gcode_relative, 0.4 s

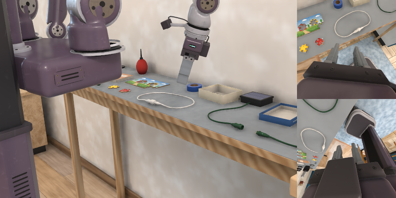R 334 -218 145, -11 30 -95, -81 -57 -9, 32. L 339 133 114, 58 -40 -71, -66 -74 -12, 46. Base. Camera -501 -925 413, 67 68 -29, 70 -71 -6

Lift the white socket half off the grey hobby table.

T1 G91 G1 X25.4 Y17.5 Z-0.8 A-15.5 B-5.9 C32.4 S32.1
T2 G91 G1 X9.1 Y-5.4 Z14.3 A16.0 B13.4 C2.6 S45.5
